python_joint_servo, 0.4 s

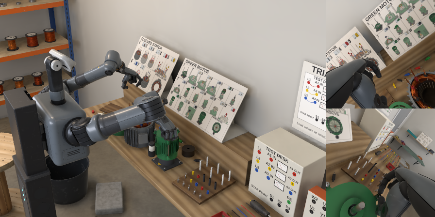R joints 106 58 -104 120 89 -99 157, 518 -170 185, -1 0 -100, 18 -98 0, 0, tips 16 34 107, 25 54 109, 6 45 63, -14 43 57. L joints 34 62 -12 128 53 -100 52, 545 260 290, 0 0 -100, -99 -11 0, 28, tips 17 -16 108, 27 -78 109, 6 -44 75, -13 -40 66. Torso joints 610. Base. Camera -403 -1595 1292, 46 74 -48, 85 -53 0
right.servo_j([1.856, 1.013, -1.813, 2.095, 1.552, -1.721, 2.744])
right.gripper.move(0.000)
right.move_thumb(0.016, 0.034, 0.107)
right.move_index(0.025, 0.054, 0.109)
right.move_middle(0.006, 0.045, 0.063)
right.move_ring(-0.014, 0.043, 0.057)
left.servo_j([0.600, 1.075, -0.215, 2.229, 0.923, -1.752, 0.907])
left.gripper.move(0.028)
left.move_thumb(0.017, -0.016, 0.108)
left.move_index(0.027, -0.078, 0.109)
left.move_middle(0.006, -0.044, 0.075)
left.move_ring(-0.013, -0.040, 0.066)
torso.move(0.610)
base.move(0.000, 0.000, 0.000)

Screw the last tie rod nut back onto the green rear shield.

right.servo_j([1.903, 0.918, -1.843, 1.936, 1.791, -1.765, 2.952])
right.move_thumb(0.018, 0.044, 0.103)
right.move_index(0.024, 0.046, 0.104)
right.move_ring(-0.013, 0.043, 0.057)
left.servo_j([0.605, 1.074, -0.216, 2.227, 0.925, -1.755, 0.907])
left.gripper.move(0.029)
left.move_middle(0.006, -0.044, 0.074)
left.move_ring(-0.013, -0.041, 0.066)
torso.move(0.609)
